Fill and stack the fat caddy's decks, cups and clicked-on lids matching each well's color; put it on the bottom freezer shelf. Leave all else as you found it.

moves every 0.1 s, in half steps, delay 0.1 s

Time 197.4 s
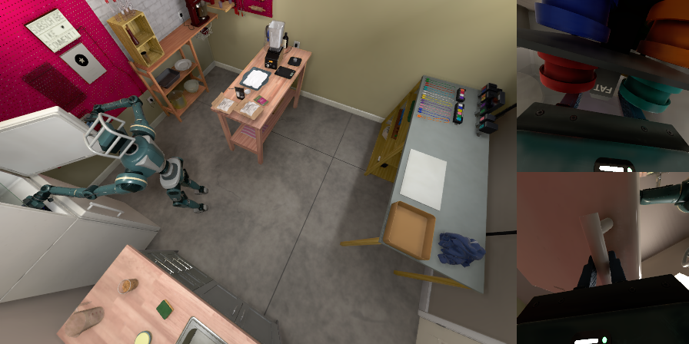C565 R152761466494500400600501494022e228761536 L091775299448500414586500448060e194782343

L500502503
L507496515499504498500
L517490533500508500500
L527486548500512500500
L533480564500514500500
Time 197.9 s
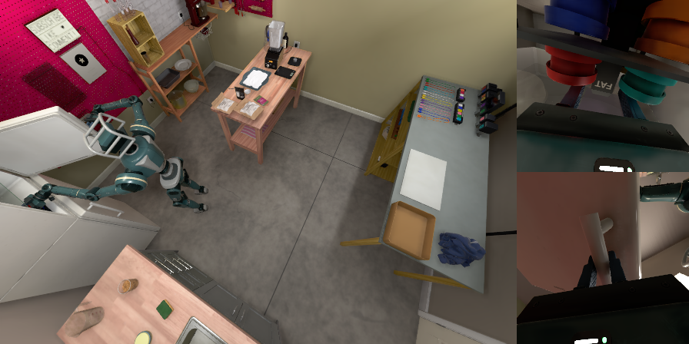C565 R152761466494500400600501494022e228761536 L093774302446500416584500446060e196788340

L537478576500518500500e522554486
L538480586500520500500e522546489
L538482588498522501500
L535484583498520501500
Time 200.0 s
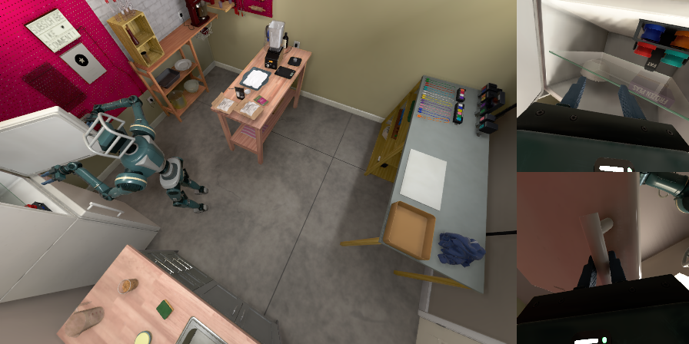C565 R151761466494500400600501494022e228761536 L109767364413500452548500413060e203809348

L570528543500518500500e534552487
L585542517500514500500e545560473
L588550505500510500500e554562468
L583560503500510500500e561560464
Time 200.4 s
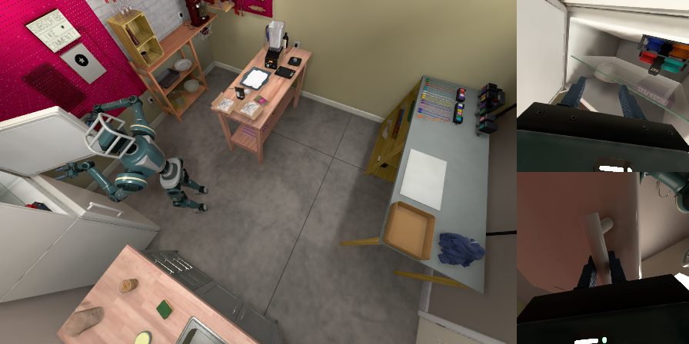C565 R151761466494500400600501494022e228761536 L125774373407500464536500407060e210818346

L579566504500516500500e569558455
L573572506500520500500e576554447
L569576507500522500500e582548442
L567578509500522500500e585538439
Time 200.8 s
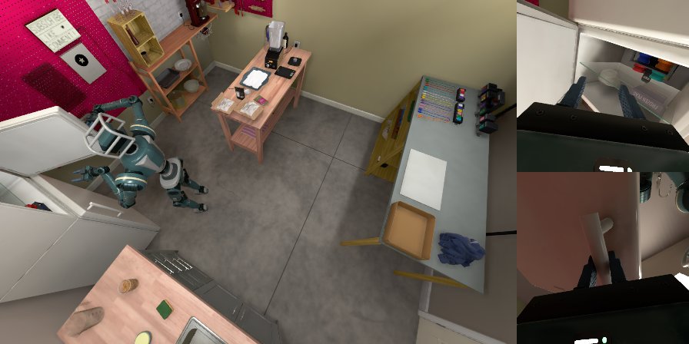C565 R151761466494500400600501494022e228761536 L141788375403500476524500403060e224831337

L566582510500522500500
R498500491 L564582511500520500500
R503500479500506500500 L563582510500520500500
R512500461500510500500 L563582510500520500500e583502443
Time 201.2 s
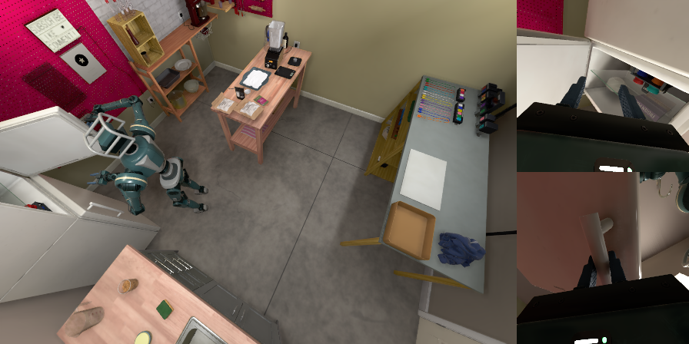C565 R152761465493500400600501493022e228761536 L156805377400500492508500400060e243838325

R517500446500514500500 L563582510500518500500e579494444
R525500430500516500500 L562580511500518500500
R527500414500518500500 L557576509500518500500
R528500403500518500500 L548564507499516498500
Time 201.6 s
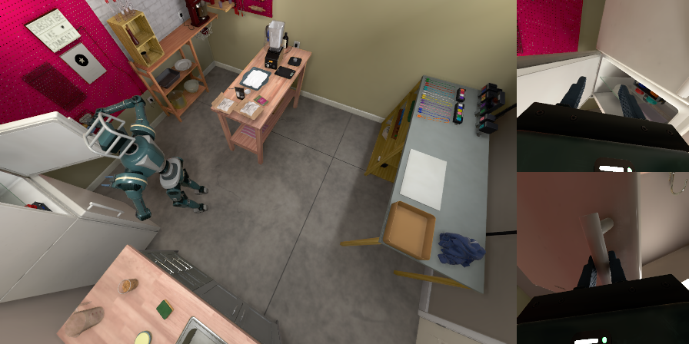C565 R157761453483500401599500483022e232763538 L170822380400500506494500400060e260837314

R527500399500518500500e491490495 L534546506499510498500
R523500394500518500500e475480489 L518528503500506500500
R521500394500518500500e458478481 L506514500
R516500392500516500500
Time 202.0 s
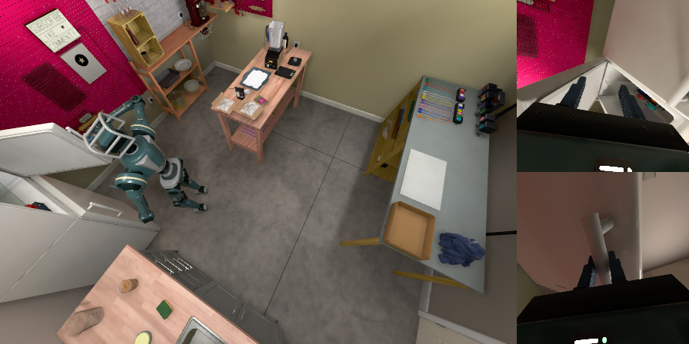C565 R163761431468499405595500468022e232762538 L177830381401500513487500401060e269835309

R514502392502516499500
R510502390502514499500
R507502390502514499500
R502500391500516500500
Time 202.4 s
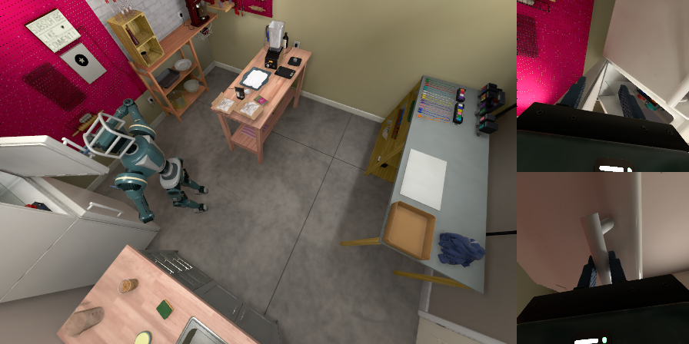C565 R166761409455500411589500455022e216763531 L177830381401500513487500401060e269835309

R500500391500516500500
R495500389500516500500
R491500390500516500500
R487500391500514500500
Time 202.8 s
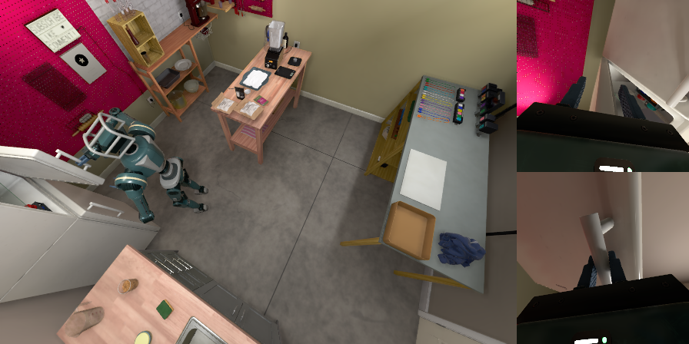C565 R166761386442500418582500442022e193765508 L176830381401500513487500401060e269835309

R484500391500514500500
R480500392500516500500
R477500392498516501500
R472500395498516501500
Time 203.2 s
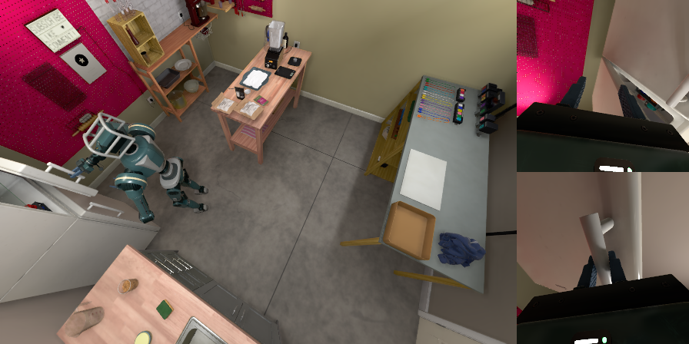C565 R163761363431500427573500431022e182764479 L176830381401500513487500401060e269835309

R470500399500516500500
R471500409500514500500
R473500421500512500500
R477500438500508500500
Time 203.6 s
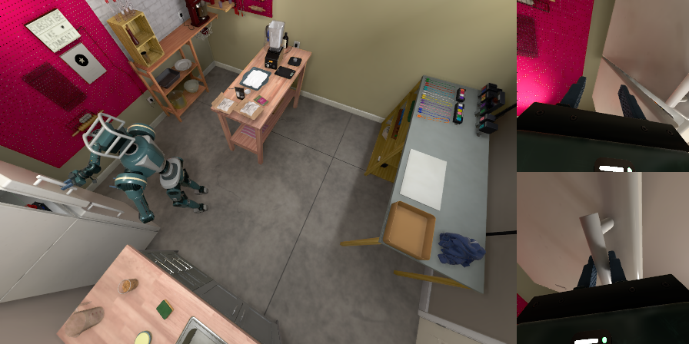C565 R157761343422500437563500422022e182764453 L176830380401500513487500401060e269835309

R483500454500506500500
R486500468500504500500
R489498475
R493498482500500500500
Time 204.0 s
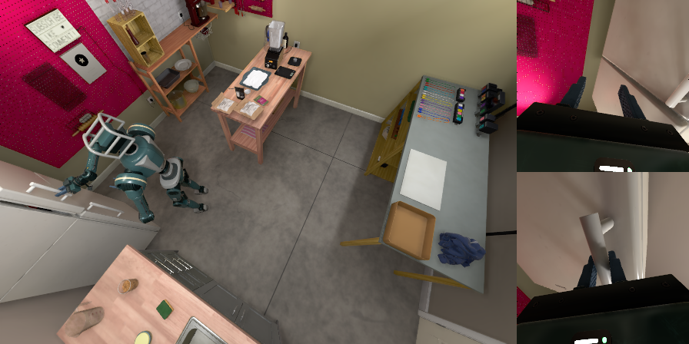C565 R153761333419500442558500419022e185764440 L176830380401500513487500401060e269835309

R496498493498502501500
R499498498498502501500
R495498491498504501500
R494498490498504501533
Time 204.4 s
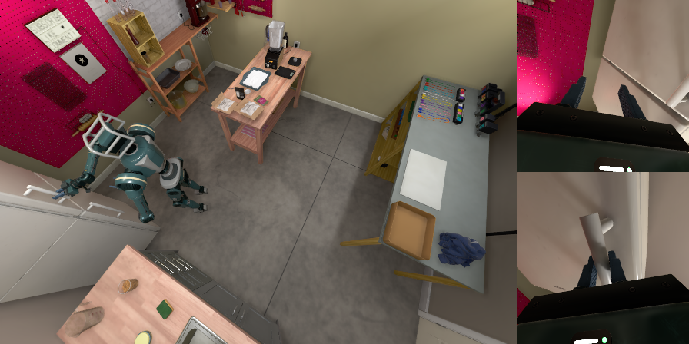C565 R151761330418500442558500418022e187764435 L176830381401500513487500401060e269835309

hold
hold
R500500500500502500500
hold
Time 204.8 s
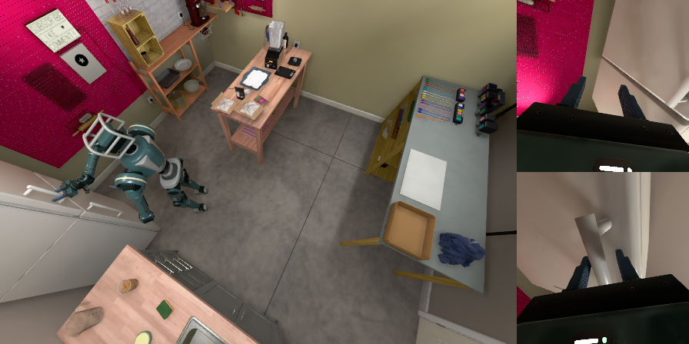C565 R150761328418500443557500418050e187764434 L176830380401500513487500401060e269835309

hold
R509500505
R525498518
R545498532
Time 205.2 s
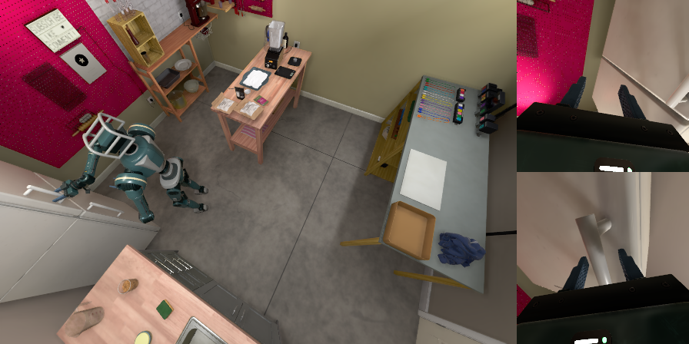C565 R152761329417500444556500417055e187764434 L176830380401500513487500401060e269835309

R564500545
R576502553
R579500557
R570500549
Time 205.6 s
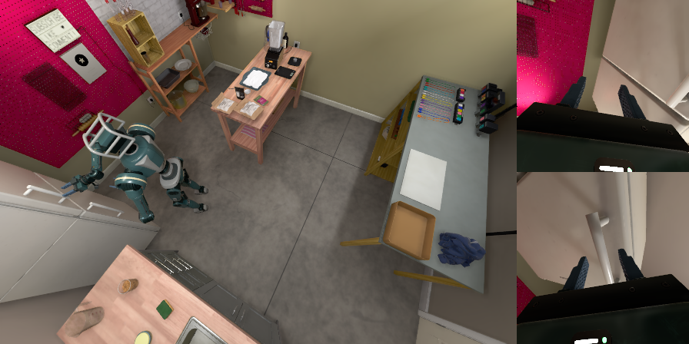C565 R166761339418500443557500418055e185764439 L176830381401500513487500401060e269835309

R548500535
R528502521
hold
R503500500
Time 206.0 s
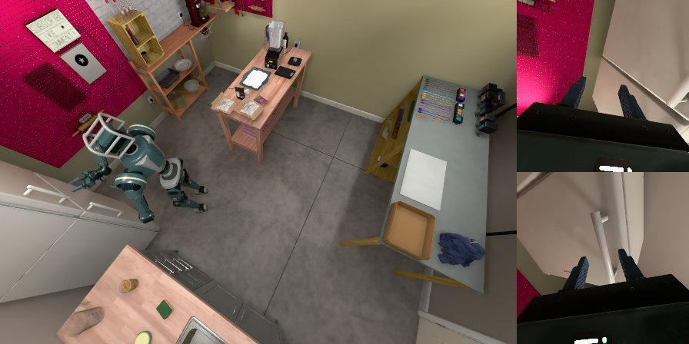C565 R175761345417500444556500417055e184763441 L176830381401500513487500401060e269835309

hold
hold
hold
hold
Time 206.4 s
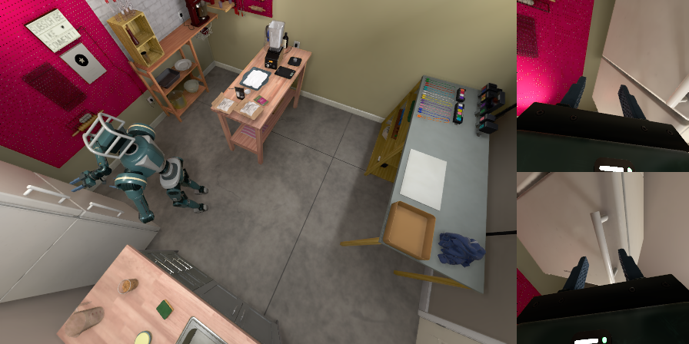C565 R175761345417500444556500417055e185763441 L176830381401500513487500401060e269835309

hold
hold
hold
hold
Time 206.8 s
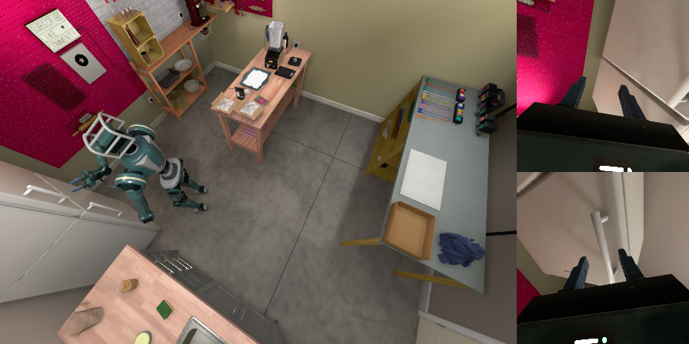C565 R175761345417500444556500417055e185763441 L176830381401500513487500401060e269835309

done
